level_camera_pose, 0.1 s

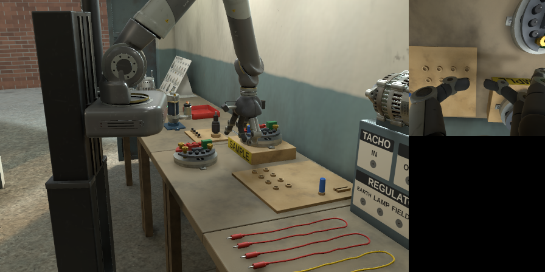R 152 434 1347, 0 100 0, -33 0 95, 27, tips 0 -27 158, 30 122 160, 0 24 160, -30 124 157. Base. Camera 1353, 0 29 96, 100 1 0
R538609587500600500467500595027t500500500i500500500m500500500r500500500 B500500500

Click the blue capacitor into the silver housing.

R548609577500600500468500595027i500504496
